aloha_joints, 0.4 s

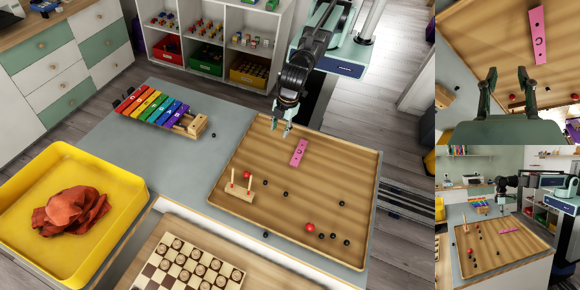R joints 1 93 56 57 0 -93 18, 621 -9 103, 0 0 -100, 33 94 0, 42. Torso joints 607. Camera 1326 92 812, -58 -29 -76, -45 89 0
[0.014, 1.631, 0.056, 0.057, -0.004, -1.632, 0.320, 0.44, 0.607]

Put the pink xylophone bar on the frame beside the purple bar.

[-0.133, 1.585, 0.052, 0.053, 0.001, -1.582, 0.181, 0.44, 0.607]
